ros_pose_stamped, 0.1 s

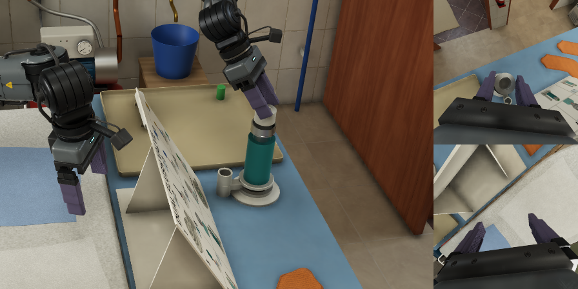R 463 -62 240, 6 13 -99, 37 -92 -10, 94. L 548 388 231, 57 16 -81, 27 -96 0, 43. Base. Camera 1155 -758 1030, -44 69 -58, 81 58 8
right_pose: {position: {x: 0.4631, y: -0.0616, z: 0.2405}, orientation: {x: -0.980, y: -0.185, z: -0.042, w: 0.060}}
right_gripper: {position: 0.0940}
left_pose: {position: {x: 0.5481, y: 0.3881, z: 0.2305}, orientation: {x: -0.942, y: -0.131, z: -0.306, w: 0.042}}
left_gripper: {position: 0.0432}
base: {forward: 0.0000, left: 0.0000, turn_left: 0.000}

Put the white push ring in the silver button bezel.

right_pose: {position: {x: 0.4630, y: -0.0618, z: 0.2403}, orientation: {x: -0.980, y: -0.185, z: -0.042, w: 0.060}}
left_pose: {position: {x: 0.5471, y: 0.3881, z: 0.2275}, orientation: {x: -0.942, y: -0.131, z: -0.306, w: 0.042}}
left_gripper: {position: 0.0332}
base: {forward: 0.0001, left: 0.0000, turn_left: 0.000}
